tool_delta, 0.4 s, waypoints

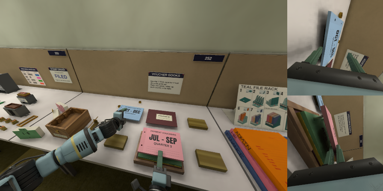R 77 469 241, 21 1 98, 0 -100 1, 9. L -136 479 520, 23 37 90, 9 -93 36, 80. Base. Head 12 31. Camera 1335, 0 52 86, 100 0 0

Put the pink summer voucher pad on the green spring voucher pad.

R500498500500500500493 L500500500 E501499
